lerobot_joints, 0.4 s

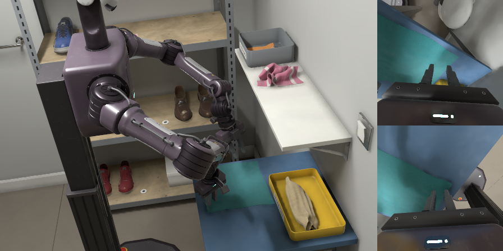R joints 71 42 -115 105 -49 -19 25, 358 -137 43, 0 14 -99, -85 -52 -7, 20. L joints 57 34 -85 89 -52 -30 66, 507 69 80, 27 -21 -94, 87 46 15, 32. Torso joints 857. Base. Camera 240 -1318 1207, 4 82 -57, 99 -12 -9
{"right_j1.pos": 71.2, "right_j2.pos": 42.2, "right_j3.pos": -115.2, "right_j4.pos": 105.1, "right_j5.pos": -48.7, "right_j6.pos": -18.7, "right_j7.pos": 24.8, "right_grip.pos": 18, "left_j1.pos": 56.6, "left_j2.pos": 33.9, "left_j3.pos": -84.6, "left_j4.pos": 89.0, "left_j5.pos": -52.1, "left_j6.pos": -29.6, "left_j7.pos": 65.7, "left_grip.pos": 29, "t1.pos": 857.2, "forward.pos": 0.0, "left.pos": 0.0, "turn_left.pos": 0.0}

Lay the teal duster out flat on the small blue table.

{"right_j1.pos": 68.5, "right_j2.pos": 36.7, "right_j3.pos": -113.6, "right_j4.pos": 101.1, "right_j5.pos": -53.3, "right_j6.pos": -22.1, "right_j7.pos": 36.7, "right_grip.pos": 15, "left_j1.pos": 56.6, "left_j2.pos": 33.9, "left_j3.pos": -84.6, "left_j4.pos": 88.9, "left_j5.pos": -52.1, "left_j6.pos": -29.6, "left_j7.pos": 65.7, "left_grip.pos": 29, "t1.pos": 857.2, "forward.pos": 0.0, "left.pos": 0.0, "turn_left.pos": 0.0}
